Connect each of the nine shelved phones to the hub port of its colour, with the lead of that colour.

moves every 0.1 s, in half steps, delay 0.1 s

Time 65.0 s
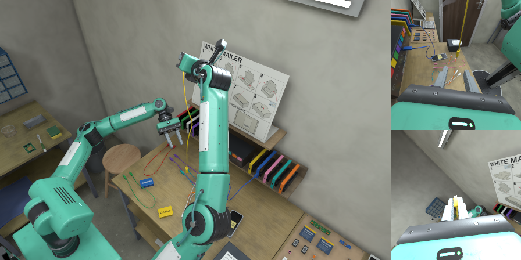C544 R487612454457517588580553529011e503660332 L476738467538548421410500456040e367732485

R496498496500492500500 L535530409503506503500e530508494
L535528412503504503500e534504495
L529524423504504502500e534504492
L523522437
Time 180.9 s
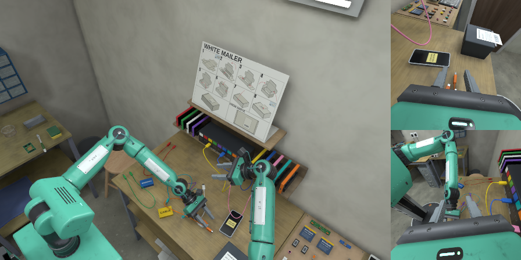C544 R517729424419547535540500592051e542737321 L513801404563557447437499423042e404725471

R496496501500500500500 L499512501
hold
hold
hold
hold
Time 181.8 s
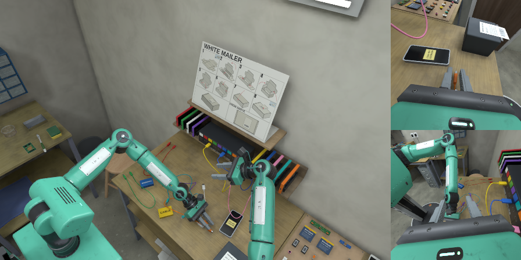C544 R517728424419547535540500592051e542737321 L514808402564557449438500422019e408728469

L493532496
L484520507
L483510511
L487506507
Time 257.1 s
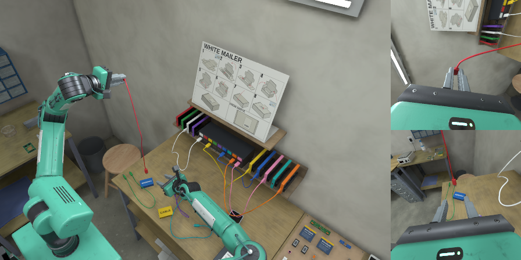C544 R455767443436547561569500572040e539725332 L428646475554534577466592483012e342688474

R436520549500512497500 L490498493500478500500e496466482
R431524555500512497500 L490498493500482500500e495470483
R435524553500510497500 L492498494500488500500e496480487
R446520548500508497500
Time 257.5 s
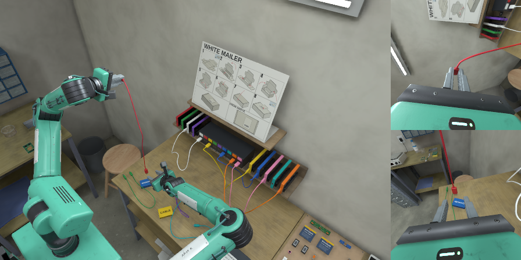C544 R442772455442548566575498567040e526706350 L426646474543534584468592479012e341681470

R461516540500506497500
R475510526
R486504511
R494500503
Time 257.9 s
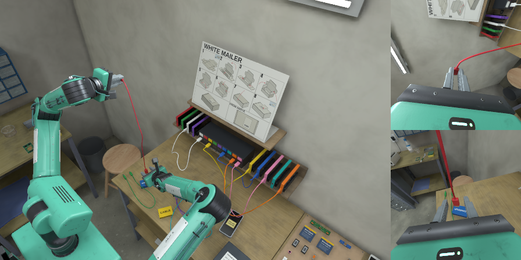C544 R434776463445549568577498564040e509694365 L426646474542534584469592478012e341680469

hold
hold
hold
R497498497500510500500
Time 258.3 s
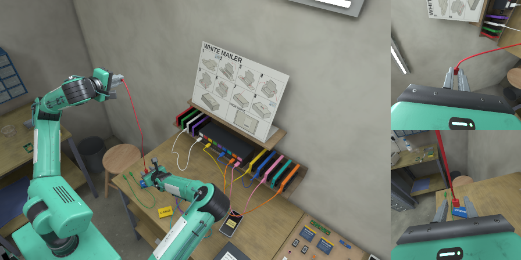C544 R433776464445549568577497564040e508694366 L426646474542534584469592478012e341680469

R499498499500520500460
R496496498500522500500
R501498499501518499500
R506498497501510499500
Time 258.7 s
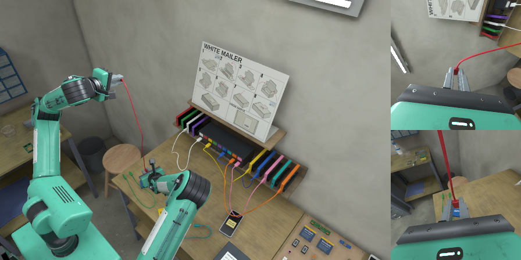C544 R433776464454549574584498553015e493681370 L425646474542534584469592478012e340680469

hold
hold
hold
hold
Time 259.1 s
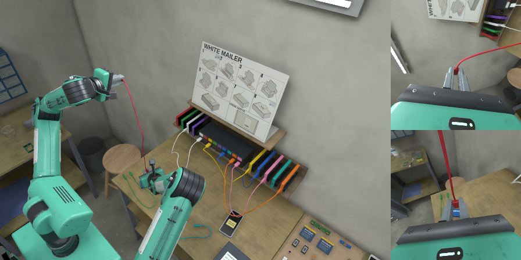C544 R434776464457549576586497551015e489678370 L426646474542534584468592478012e341680469

R499498499
hold
hold
R503498497500498497500 L503506497500502500500e491504503
R509496497499494493500 L504514502500506497500e482510504
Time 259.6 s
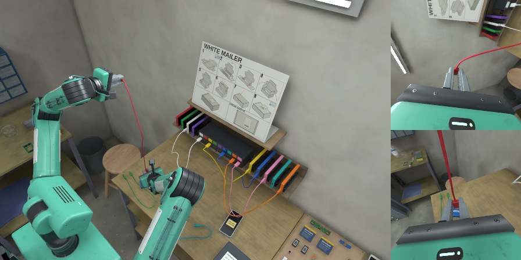C544 R433776464457549576586497551015e489678371 L426646474542534584469592478012e341680469

R513492499499490487500 L508526506500510497500e470520506
R518490499499484482500 L514540512499514496500e469534513
R524486499498480477500 L517550515500520494500e470550520
R528486498497478473500 L519556518500522494500
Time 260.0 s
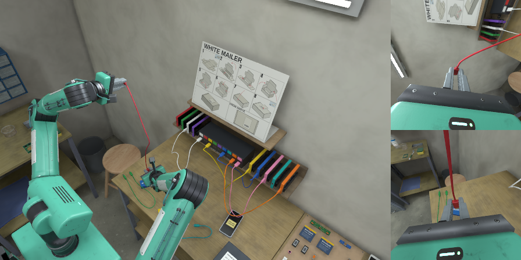C544 R436775464456554572581489558015e492679368 L428652476548533581469593480012e335684471

R531486501497476470500 L519558518499522493500
R531486501497476470500 L519556518499524493500
R534484498497478473500 L519558518499524493500
R534484498497478473500 L518558516499522493500
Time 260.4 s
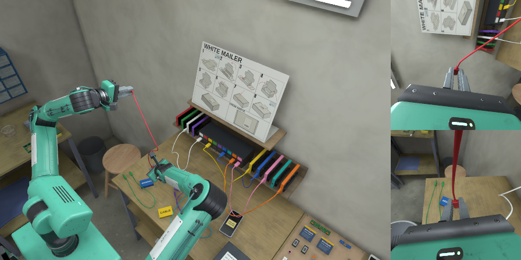C544 R443772465457566562565475572015e507687363 L432665481563530571471595485012e327698475

R533486499498476472500 L517556515502522493500
R530486499498476472500 L517556515502522493500
R530486499497476470500 L518558516499522493500
R533486499497478470500 L518558516499524493500
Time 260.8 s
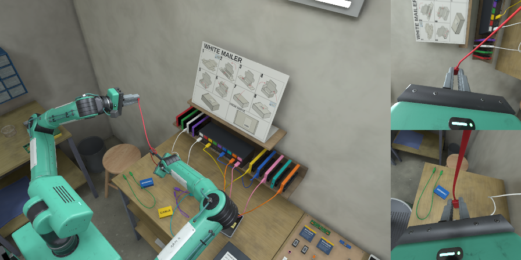C544 R451769465462576553545465582015e514695360 L436679485576526560475596490012e319711477

R533486499497478473500 L518556516499524493500
R534484501495478472500 L518558516499522493500
R535484500497478470500e484488509 L518558516500522494500
R534484501498476472500e484486509 L515556516500522494500
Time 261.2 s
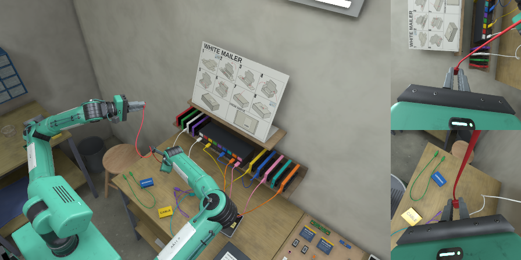C544 R458766465471585544521461589015e514695361 L440692490587522545479597493012e310722475

R534486501498476472500e486490511 L515556516499522493500
R535484500497478470500 L518556516499522493500
R535484500497478470500 L518558516499524493500
R534484501497476470500 L517556515502524493500
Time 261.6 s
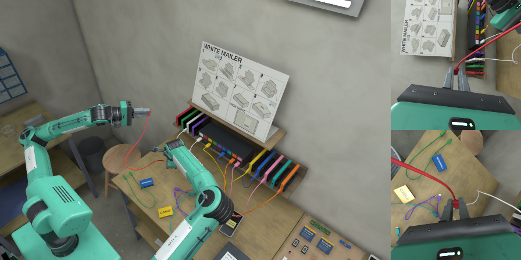C544 R466763466483591538495461592015e510691362 L444706494594518529482598496012e305728473

R535484502498478472500 L514556515502522493500
R537482501498478472500 L515556516499522493500
R537482501497476470500 L515556516499522493500
R534482501495476472500 L517556515500522494500
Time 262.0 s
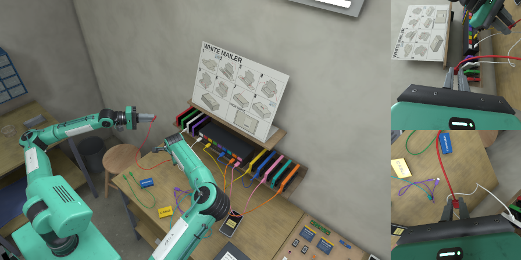C544 R474759467498594534471467590015e507688363 L447719498598513512488599498012e304733473

R535482502497478470500 L517556515502522493500
R535482502498478472500 L517554515502522493500
R535482502498478472500 L514554515500522492500
R535480502497478470500 L514554515500522492500
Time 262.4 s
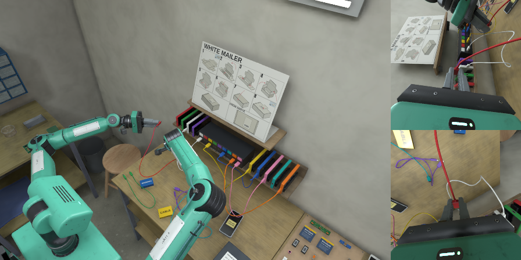C544 R482756468513594532449479583015e504685364 L451733503600508495492600499012e309744475

R535480502495478472500 L515554516502522493500e549584503
R535482505498478474500 L516550517502520493500e561588500
R538486514499482479500 L521542522500516494500e566576500
R538488519499488484500 L525528526500512497500e569554503
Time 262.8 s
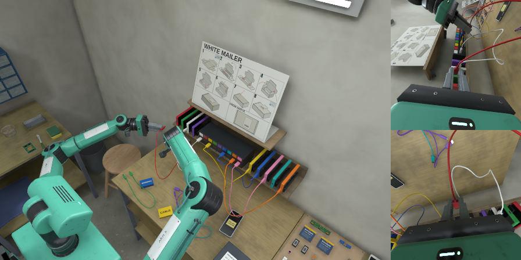C544 R490752469527591533432494573015e502683364 L454745507598501479498600500012e319762475

R537492528499494490500 L532514531
R537494534 L536506535500502500500
R534498534501498499500 L534498534
R530498529 L530496529
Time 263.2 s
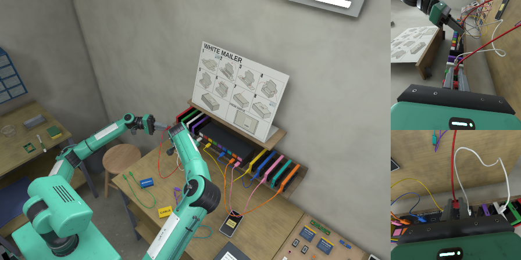C544 R498751476532589533428500569015e500686368 L460750514596500473500600500012e333769476

R521498519 L521496519
R511496509 L511496509
R504496502 L506496503
hold
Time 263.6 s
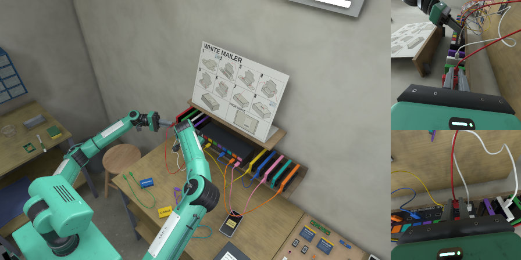C544 R503751481532589534427500568015e500690371 L465750520596500473500600500012e341769478

hold
hold
hold
hold
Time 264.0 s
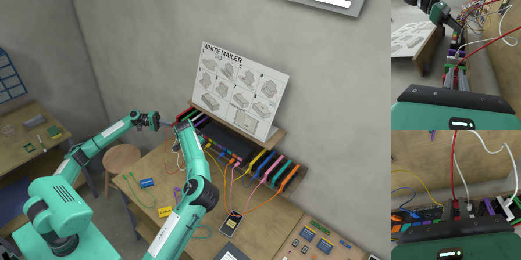C544 R503751481532589534427500568015e500690371 L466750520596500473500600500012e341769478

L500496497
hold
L500496497
hold
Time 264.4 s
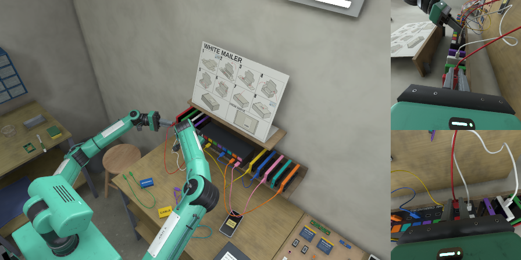C544 R503751481532589534427500568015e500690371 L466750520596500473500600500012e341769478

hold
hold
hold
hold
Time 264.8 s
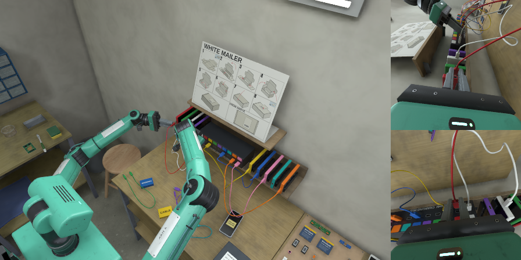C544 R503751481532589534427500568015e500690371 L466750520596500473500600500012e341769478

R507492504500502500500
R514488509
R512492510
R508496506
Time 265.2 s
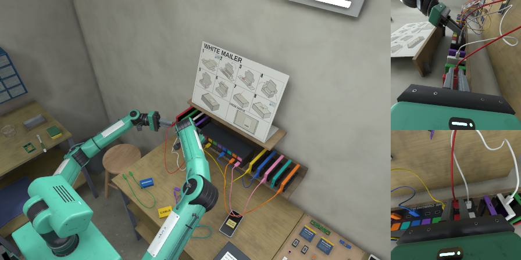C544 R505750483532589534428500569015e499691372 L466750520596500473500600500012e341769478

R504500502
R503504500500500500500
R503508500
R503512500
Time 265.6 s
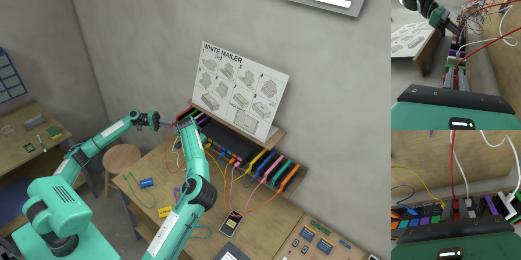C544 R506749484532589533428500569015e498692373 L465750520596500473500600500012e341769478

hold
R503508497
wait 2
R506504500
R510500505
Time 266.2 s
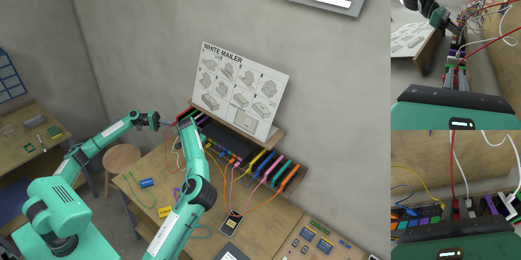C544 R506750484532588534428500569015e498692373 L465750520596500473500600500012e341769478

R514500512
R519500515
R519500515
hold
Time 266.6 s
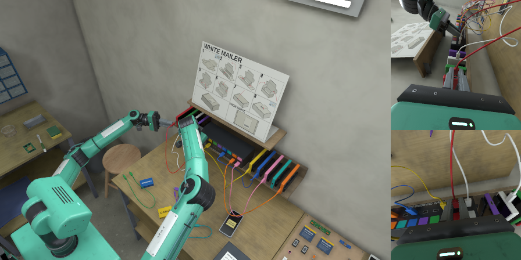C544 R507750485531590532428500569015e497695375 L465749519596500473500600500012e341769478

R513500507
R510500505
hold
hold
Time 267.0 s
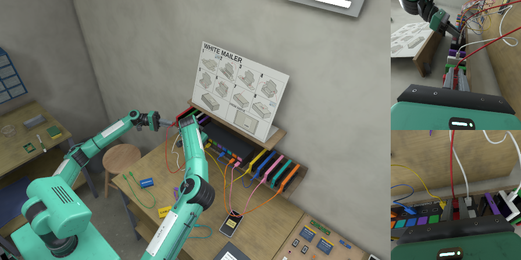C544 R507750485531590532428500569015e497695375 L465750520596500473500600500012e342769478

hold
L504502507
L509504516
L511502514
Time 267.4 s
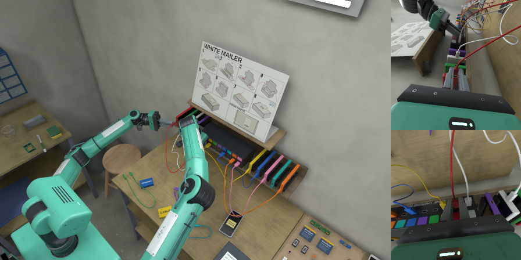C544 R507750485531589532428500569015e497695375 L466750521596500473500600500012e342769478

L510500507
L508500503
L510500502
L513500499
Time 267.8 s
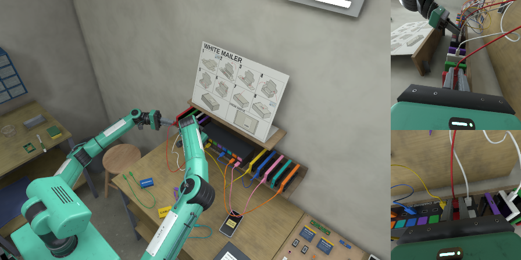C544 R507750485531589532428500569015e497695375 L467750522596500472500600500012e345769478

L514500498
L511500497
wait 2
L510502496
L509504495
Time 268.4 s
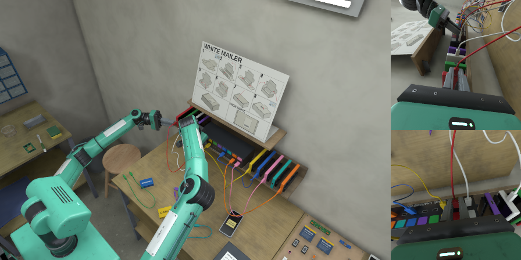C544 R507750485531589532428500569015e497695375 L467750522596500473500600500012e345769478

hold
L509504495
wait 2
L508502500
L508500509
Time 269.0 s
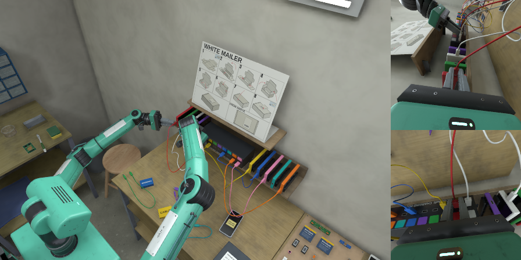C544 R507750485531589532428500569015e497695375 L467750522596499473501600500012e345769478

L512500513
L515500516
L514498512
L512498510500494500500
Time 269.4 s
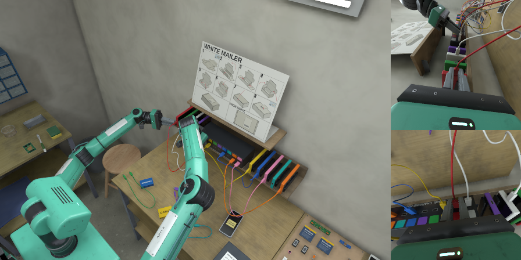C544 R507750485531589532428500569015e497695375 L468750523596500471500600500012e348769479

L513498507
L508498506e496496501
hold
hold
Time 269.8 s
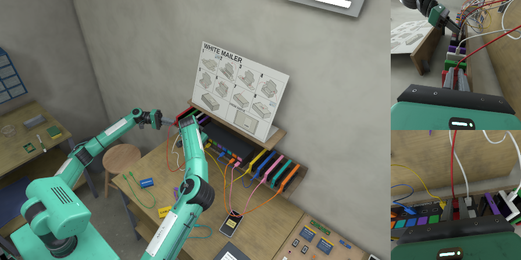C544 R507750485531589532428500569015e497695375 L468750523596500472499600499012e347768479

hold
R503500500500500500500 L503500500500500500500
hold
hold
hold
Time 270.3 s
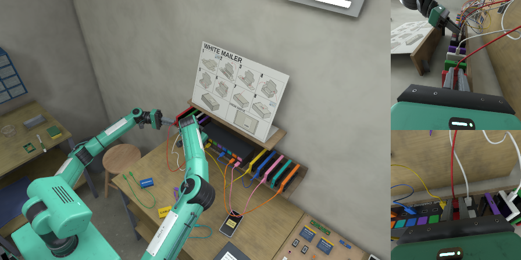C544 R507750485531590532428500569015e497695375 L468750523596500471499600499012e347768479

R500498497 L500498497500500500500
hold
R500498497500500500500
hold
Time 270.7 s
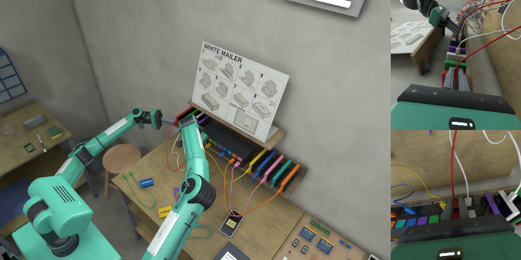C544 R507750485531590532428500569015e497694375 L468750523596500471499600499012e346768479

hold
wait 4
R501498499501500499510 L501498499500498500510
R504500502501500499506 L506498503500496500508
R506500503503500500500 L508498503501496499500
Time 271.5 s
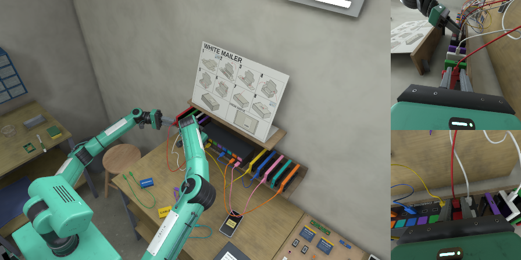C544 R507750485532589532428501569024e497694375 L468750524596500472500600499021e346768479

R508500503
R503500497
L499496496
R496496493 L497496494
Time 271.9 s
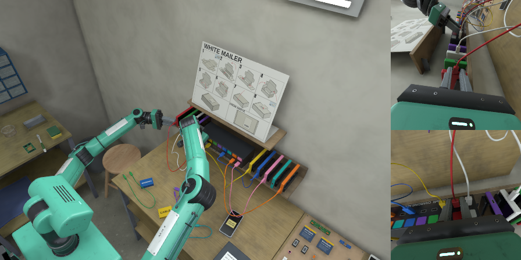C544 R508750486531589533428500569021e498695375 L469751524596500473500600499020e347768479

R496494493 L492498494
R493488490 L485498495
R488478484 L473496498
R482468478 L462494498
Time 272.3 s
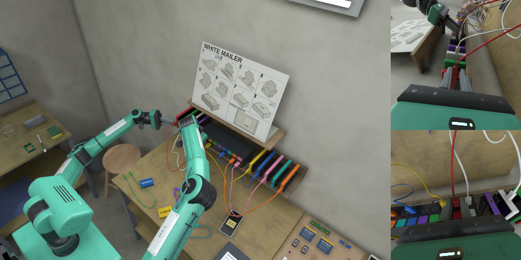C544 R507749485531589533428500569021e498693374 L466751524596500473500600499020e345768479

R474462470 L449490493
R466462458 L440484483
R456464445500502500500 L433476470500500500500
R458470438498504504500 L439474459497498503523
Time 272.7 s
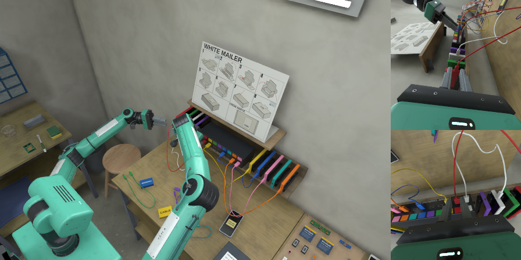C544 R500741478532589533428500569021e499686369 L454748522596500474500600499020e335768477

R469478438497506511500 L453478451493494504500
R489486439497510517500 L477492447487490507500
R510492444495514524500e532496464 L504506446481486509500
R526496446494516528500 L520514445477484511500
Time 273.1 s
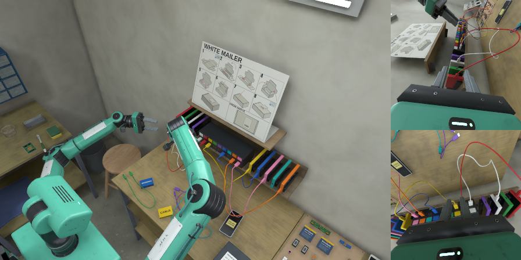C544 R495737465525592530432495573021e504679359 L446746512598502480496600492043e318765473

R533496447493518531500 L530520444474482513500
R534496449493518531500 L534524446473480515500
R534496451493518531500 L534522446473478512500
R530498456494516528500 L528520451477480511500
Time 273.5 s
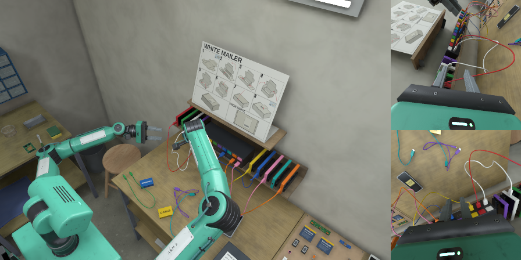C544 R502736454507597523446484582021e513681350 L453751500599509494489595471043e312758473

R522496465495512521500 L519514462481486509500
R515496475497508517500 L515510472484490507500
R513498476497508514500 L513512473487490507500e510468510
R516498476497508514500 L515512472487492507500
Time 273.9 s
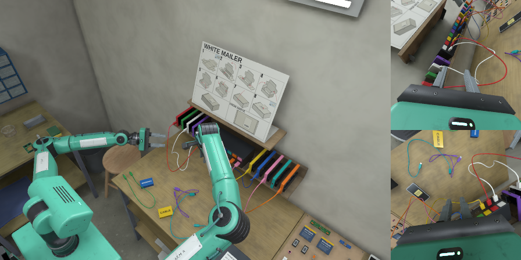C544 R506736447493598520456479587021e520685344 L458754493599515503488589457043e311747475

R518496475497508514500 L515512469487492507500
R516496474497510514500e513508485 L516512468487490507500
R515496475497510514500e512506483 L516512471487490507500
R515494475497508514500 L515512472487490507500
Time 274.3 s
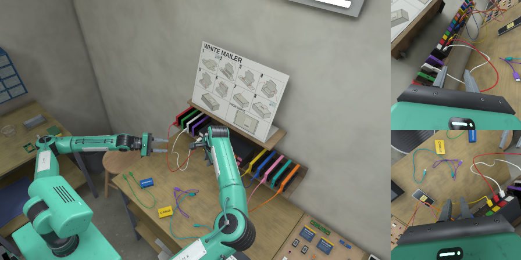C544 R510736442483597518465477591021e524687340 L461757486598520508487584448043e314746477

R524496467497512520500 L519518462481486509500e535558502
R530496456495516527530 L525528451476482512500e550580500
R535494450493518531500 L525536448474478513500e560592493
R534492451495518532500 L523538448474478513500e564596486
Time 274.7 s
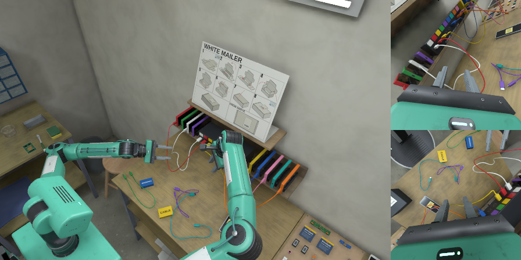C544 R516735434469593518479475594046e528691333 L466763478594530515487574434043e321759477

R532492453493518531500 L518540450474478513500e568596479
R532492453493518531500 L518542447474480513500e576602470
R532490453493518531500 L518542447473480512500e589620449
R532492453493518531500 L518542447474478513500e601630426
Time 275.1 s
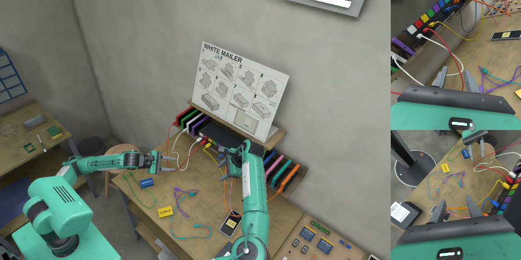C544 R523733424449584519498476597051e534697323 L470772467587543522493557418043e336780472

R534490454493518531500 L518544447474478513500e607626407
R534490454493518531500 L518542447474478513500e608610395
R532492456493518531500 L518542450474478513500e605592390
R532490456495518530500 L520540454474480513500e599572387
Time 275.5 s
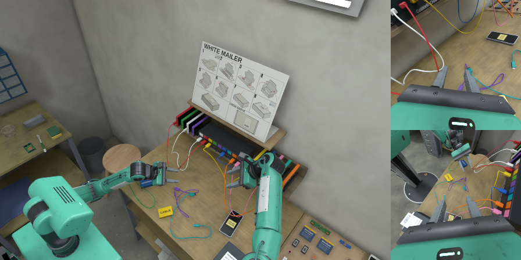C544 R531732414434571524517483597051e538703314 L474782455578557526503538408043e358807452

R534490457495518530500 L526538467474480513500e596552392
R534490457493516531500 L534536481474478513500e595530405
R529490461494516528500 L542534501474478513500e593512421
R525492468494514522500 L546530517474480513500e591496433
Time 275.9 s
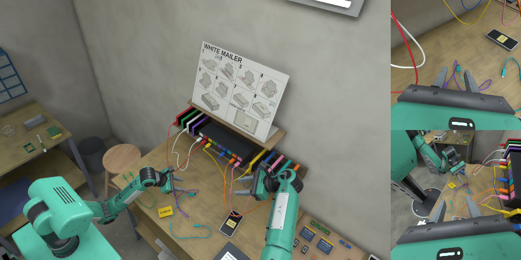C544 R539730405422555531533493594051e541708305 L481791449567570524515519403043e379820429

R516492476497510517500 L546528523476480512500e589488437
R509494486498506510500 L545530524477482511500e581484440
R502496493498502504500 L535530519483486508500e564486445
L522528515490490504500e541490456
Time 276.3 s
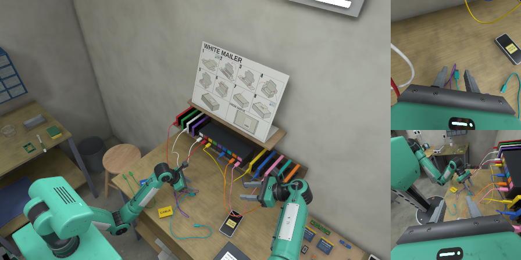C544 R543729400419547535540500592051e542711300 L492799453557580519527503404043e398818414

L510524510494494503500e519496474
L501516504
L499506501
hold
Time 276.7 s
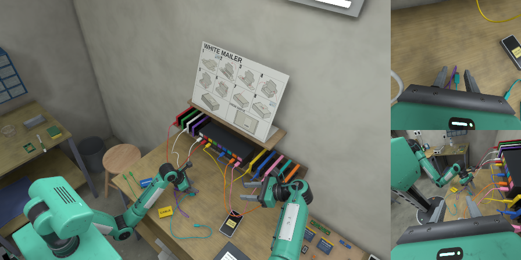C544 R543729400419547535539500592051e542711300 L494804455555582517531500405043e404817407

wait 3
R496498501 L496500501
R493498501 L494500503
R493496501
hold
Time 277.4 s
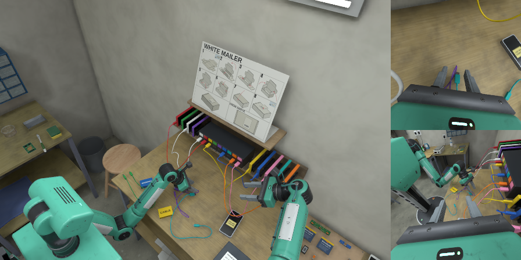C544 R543729400419547535539500592051e542711300 L494804455555582518531500405043e403817407

hold
hold
L486504488507498499481e476512504
L471512475514496498500e455526493
